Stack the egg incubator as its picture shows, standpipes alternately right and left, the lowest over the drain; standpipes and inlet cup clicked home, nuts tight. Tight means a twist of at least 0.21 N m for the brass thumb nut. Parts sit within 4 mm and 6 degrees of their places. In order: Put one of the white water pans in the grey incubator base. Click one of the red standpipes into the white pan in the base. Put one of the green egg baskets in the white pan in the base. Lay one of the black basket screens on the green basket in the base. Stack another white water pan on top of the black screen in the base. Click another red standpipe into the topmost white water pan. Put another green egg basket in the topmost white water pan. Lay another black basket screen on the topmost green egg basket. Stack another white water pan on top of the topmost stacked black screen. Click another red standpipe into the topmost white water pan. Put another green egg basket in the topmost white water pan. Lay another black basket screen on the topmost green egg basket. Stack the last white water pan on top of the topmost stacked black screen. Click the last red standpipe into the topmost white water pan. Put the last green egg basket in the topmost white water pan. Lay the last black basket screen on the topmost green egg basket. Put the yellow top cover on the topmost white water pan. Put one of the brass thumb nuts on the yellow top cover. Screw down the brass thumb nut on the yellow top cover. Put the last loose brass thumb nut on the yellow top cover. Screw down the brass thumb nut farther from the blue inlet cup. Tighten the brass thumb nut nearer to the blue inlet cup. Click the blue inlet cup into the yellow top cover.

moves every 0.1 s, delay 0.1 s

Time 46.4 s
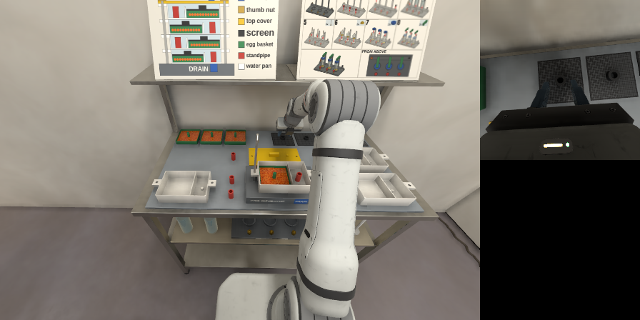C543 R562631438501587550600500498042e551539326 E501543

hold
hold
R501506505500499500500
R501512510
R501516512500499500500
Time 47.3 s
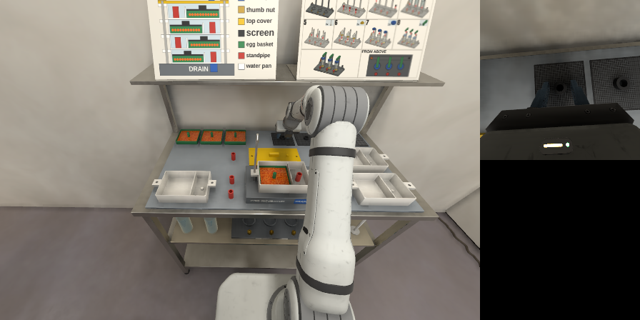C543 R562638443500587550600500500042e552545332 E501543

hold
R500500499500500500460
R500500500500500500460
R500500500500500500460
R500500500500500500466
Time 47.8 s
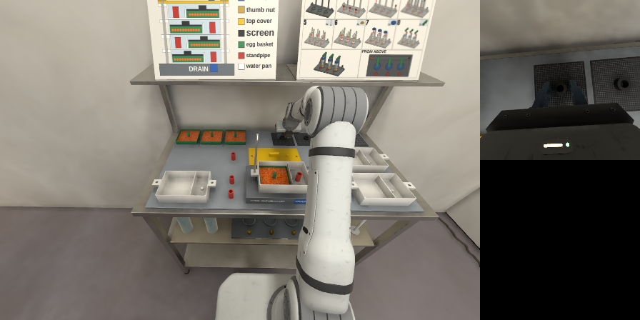C543 R562638443500587550600500500029e552545332 E501543

hold
hold
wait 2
R500485496501500500500
R498471492503500500500
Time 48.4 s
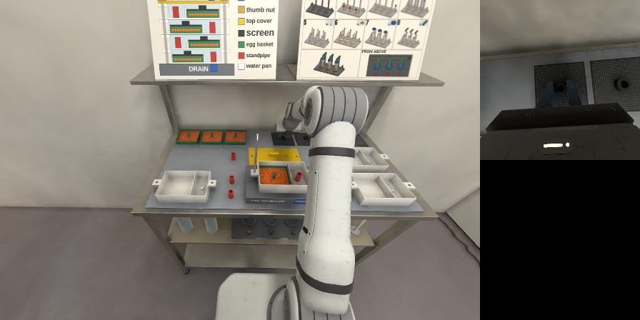C543 R562636442500587550600500500025e552544331 E501543

R496463483504500500500
R494470476504500500500
R495482482
hold
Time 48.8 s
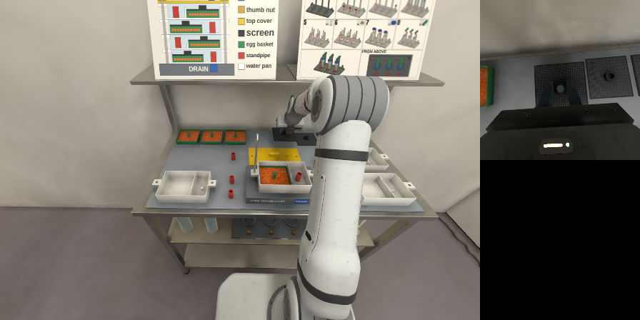C543 R560624435500584555600500500025e550535320 E501543

hold
hold
hold
hold
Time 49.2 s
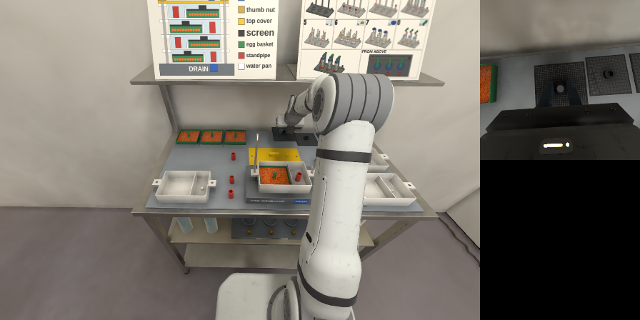C543 R560624435500584554600500500025e550535320 E501543

R496492484501500500500
R491483467
R486478454
R485482452
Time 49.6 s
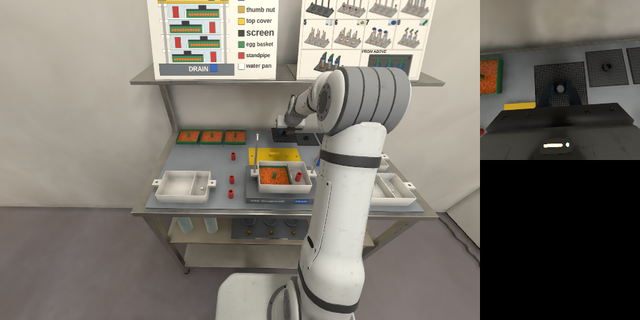C543 R557619424500583556600500500025e548529310 E501543

R485485450498500500500
R485484448497500500500
R485484448496500500500
R486485448495500500500
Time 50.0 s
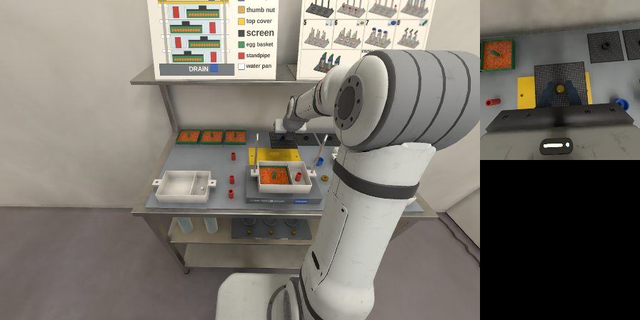C543 R551613404501584554600500500025e546521290 E501543

R487484448495500500500
R487484448496500500500
R486488448497500500500
R484493448
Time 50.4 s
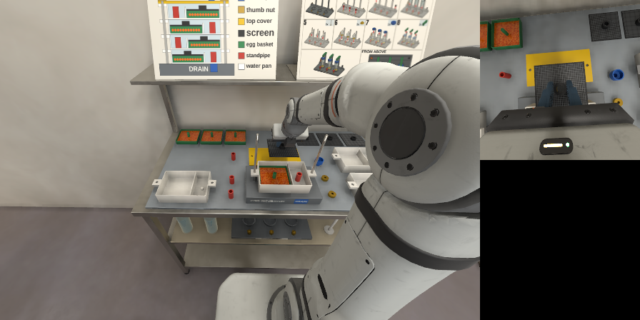C543 R545607383501587550600499500025e544517270 E501543

R482503450
R482512454
R486519468
R491520483501500501500
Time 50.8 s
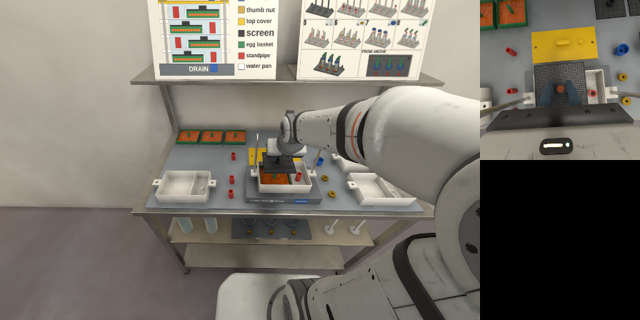C543 R539611365501587549600499500025e545518254 E501543

R496515494
R499507497500500500500
R500501499
hold
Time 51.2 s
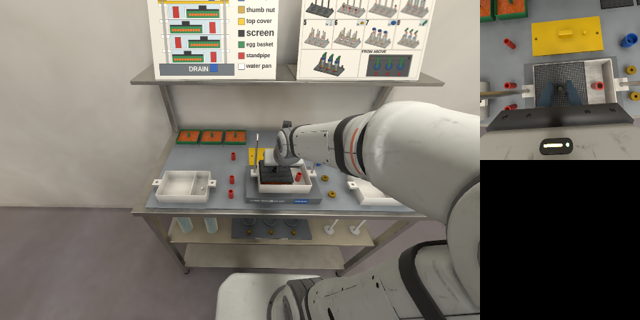C543 R538615363501587550600500500025e545518254 E501543

hold
R500500500
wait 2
R500502500
R499505499
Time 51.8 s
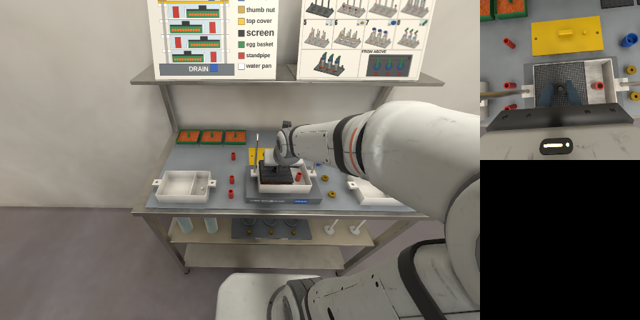C543 R538615363501587550600500500025e545518254 E501543

R499508499
R500510500
R500512500
R500512500
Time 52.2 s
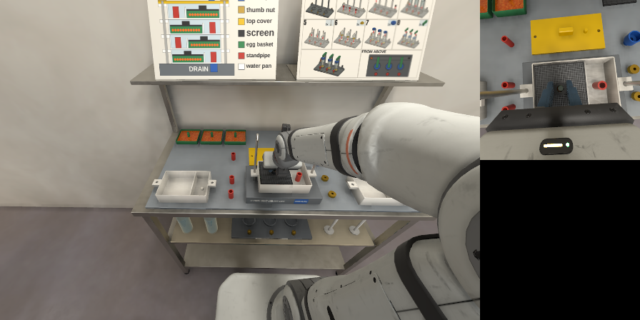C543 R538618363501587550600499500025e545517257 E501543

R500508500501500500500
hold
R500501500
hold
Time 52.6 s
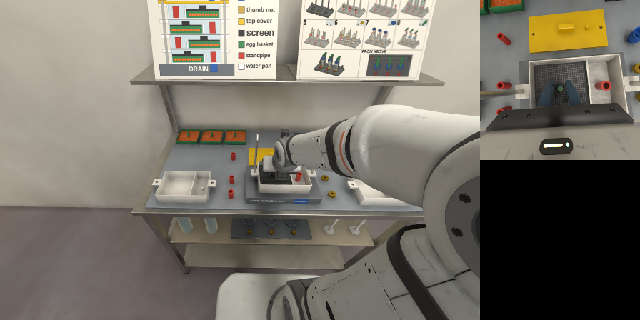C543 R538621363501586550600500500025e545517258 E501543

hold
R500500500500500500514
R500500500500500500510
hold
hold
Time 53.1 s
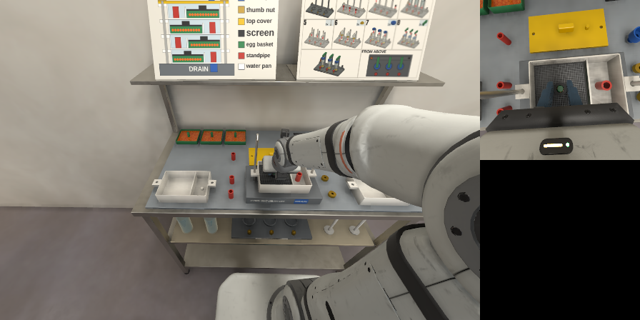C543 R538621363500586550600500500035e544517258 E501543

hold
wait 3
R501484496499502500500
R503469492499506500503
R510462487498515500500
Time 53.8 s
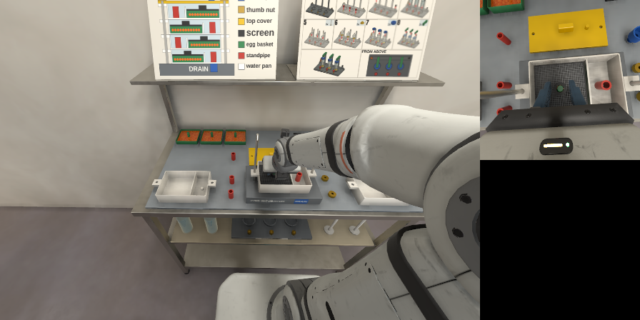C543 R538618362501587550600500498035e545518253 E501543

R520466485495525501500
R530470484494531501494
R536473482494532502493
R541475481494532503500
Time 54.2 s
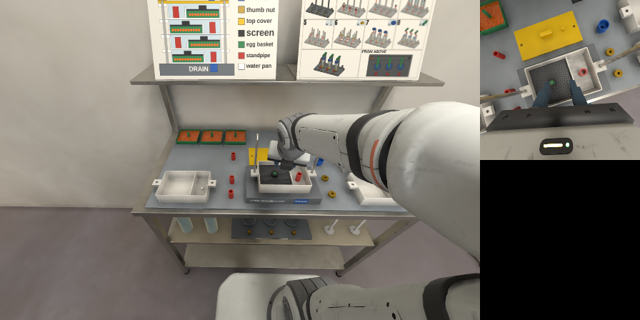C543 R547604356516589542593500464038e546519245 E501543

R544477482493533503495
R548480484494533504500
R551484488494532505500
R554488495495532506500
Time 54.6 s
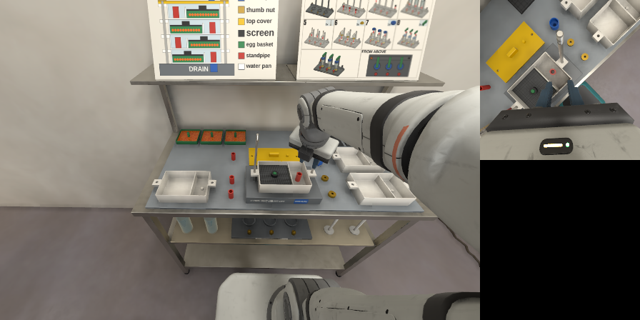C543 R565595349526593525568501427030e542519246 E501543

R556492502495532506497
R556497509496532506507
R556500515497532506500
R555504520498532507500
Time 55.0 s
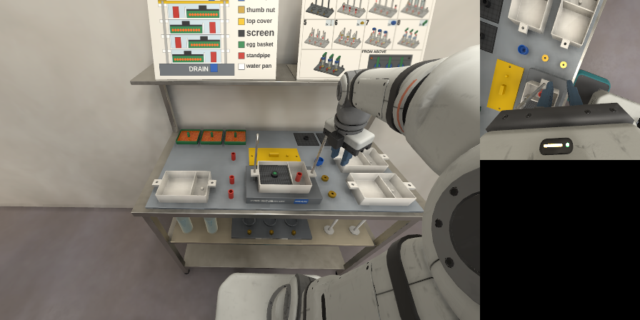C543 R584592349524597510536500407027e542517257 E501543

R554507524499532507497
R551509526500532507507
R548511528500532506500
R546514530501532505500
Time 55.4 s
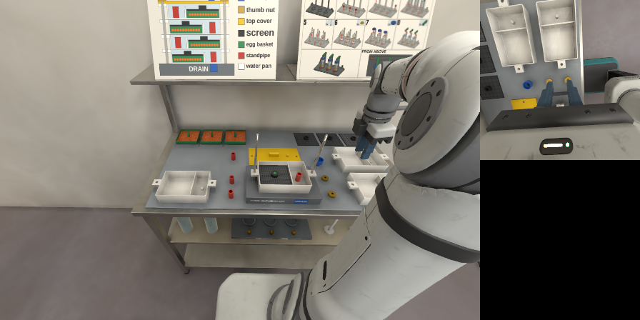C543 R608594360514599498486500401024e556520285 E501543

R543516532502532505500
R540517533503532504500
R537519533503532503500
R534521532503532502500
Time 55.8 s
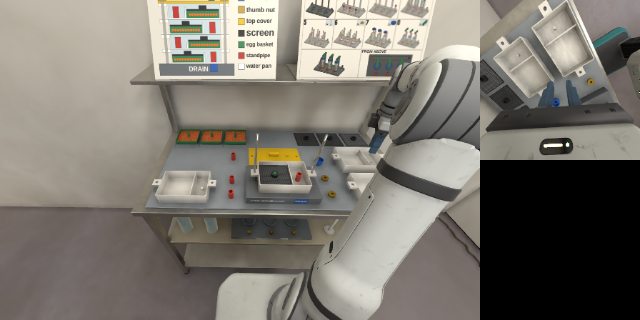C543 R623600371506600496448499414024e568527298 E501543

R532522531502532502500
R529523531502532502500
R526525531503532501500
R524526528502532500500
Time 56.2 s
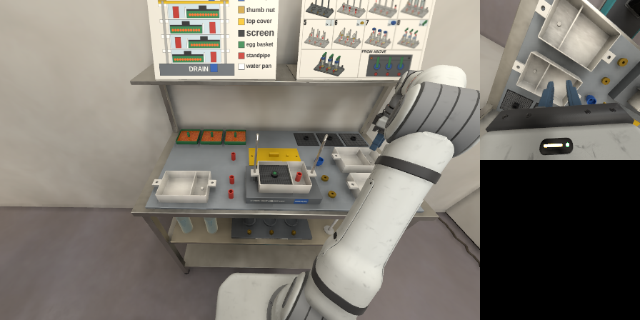C543 R637610386500600497413499451024e583541315 E501543

R521526524502532500500
R516528519501528500500
R510527512501523499500
R505518506501514499500
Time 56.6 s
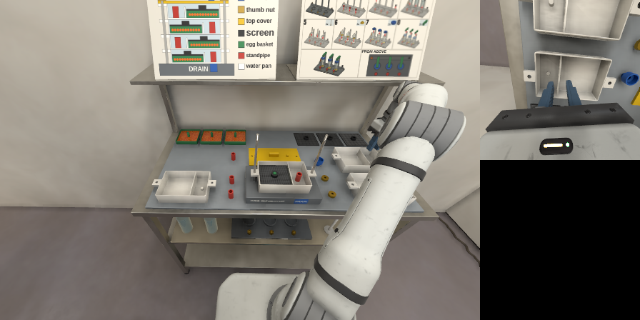C543 R645621395499600499400499491024e589551323 E501543

R502508502501507500500
hold
R500500500
hold
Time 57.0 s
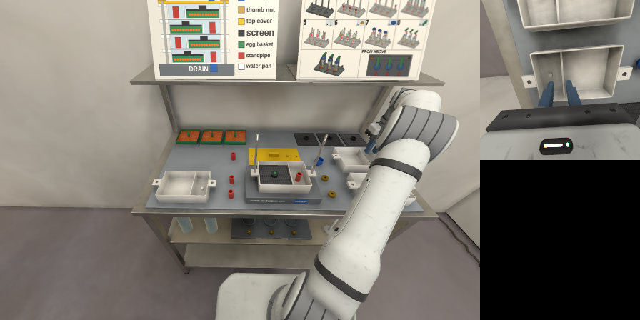C543 R646624396499600500400499501024e590552323 E501543

hold
hold
R497513497
R494525495
R495532496
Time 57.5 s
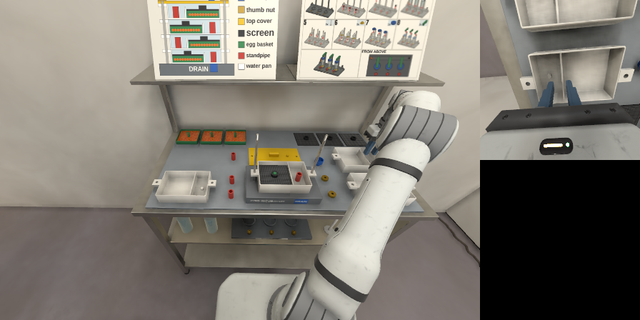C543 R645630395499600500400499500024e590551323 E501543

R497528498
R499521499
R500512500
hold
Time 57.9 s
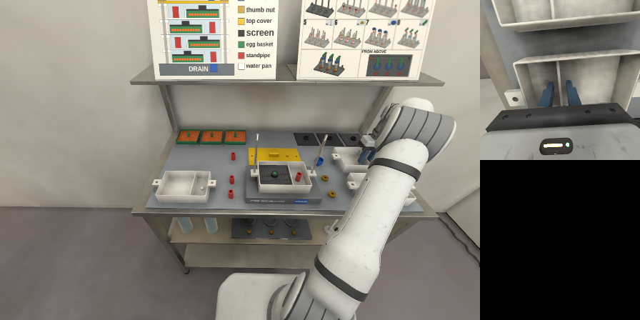C543 R644638394499600500400499500024e590553324 E501543

hold
hold
R500500500500500499476
hold
hold
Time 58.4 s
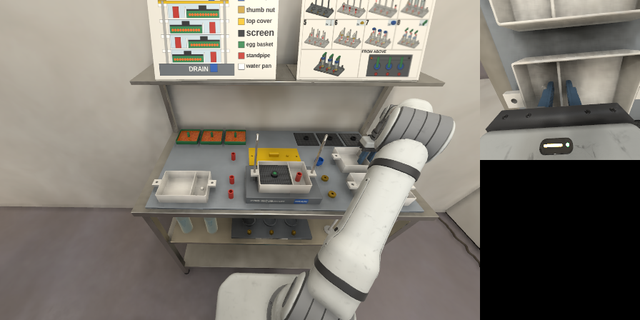C543 R644639394500600500400500500021e590553324 E501543

hold
hold
hold
hold
hold
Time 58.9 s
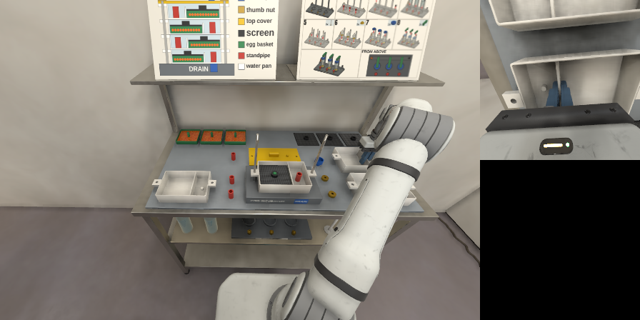C543 R644639394501600500400501500004e590553324 E501543

R500486500500497501500
R499473500500493501500
R497465499500488500500
R495469498500486500500
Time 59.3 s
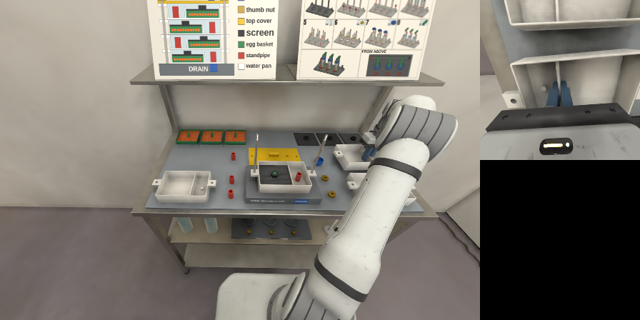C543 R644631394500600500400500491004e589550323 E501543

R497480499500490500500
R499492499
hold
hold
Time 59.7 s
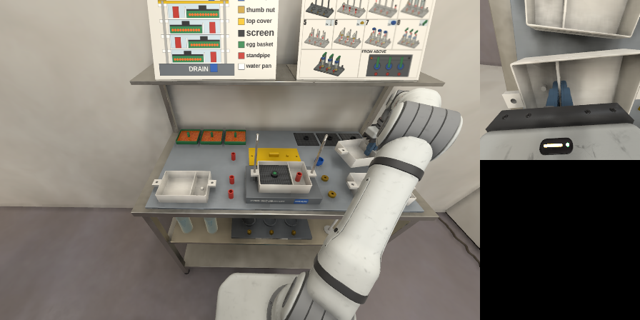C543 R643626394500600500402500482004e588549322 E501543

R490483497500490500500
R480468494500480501500
R468460489500473500500
R463464485500471500500
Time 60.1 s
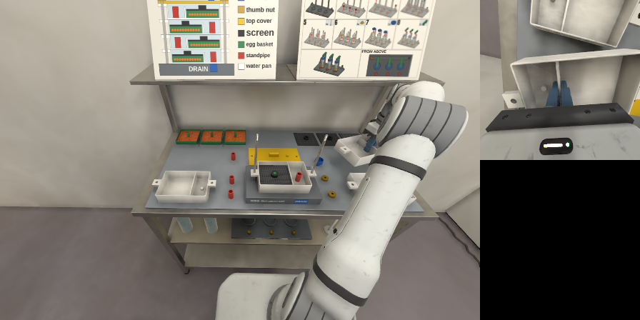C543 R636616392500600500408500460004e583543318 E501543

R460466482500470501500
R460464480500471501500
R462464479500471501500
R463464478500470500500
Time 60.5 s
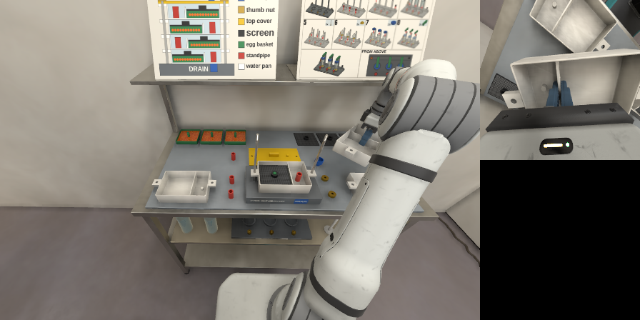C543 R622604385500600500429500430004e574534309 E501543

R464463478500470501500
R465461478499470501500
R467459480499470501500
R468458481500469500500
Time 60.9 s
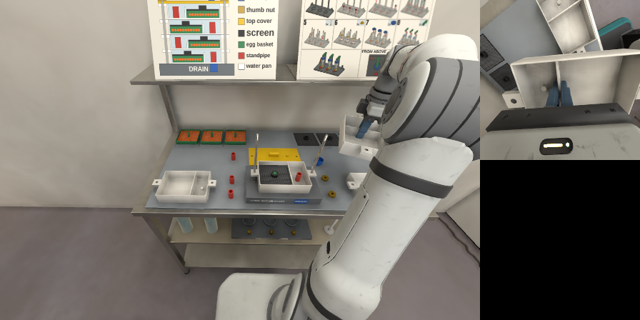C543 R606587375500600500469500405004e561524295 E501543

R468457485500470500500
R467457488500470500500
R463460492499470501500
R459464494499469501500
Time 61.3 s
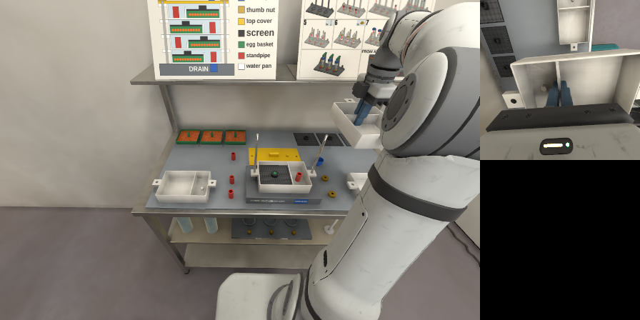C543 R592570370500600500512500401004e554520286 E501543

R454469494500469500500
R451474493500470500500
R449478492500470501500
R449481492500470501500
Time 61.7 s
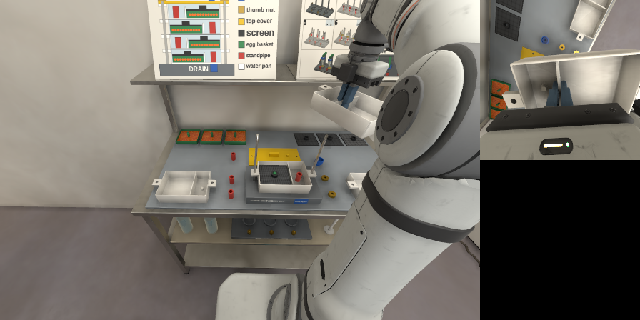C543 R573559367501600500552499415004e549519280 E501543

R448487491500470501500
R447494490500470500500
R449506491500470500500
R453517492500470500500
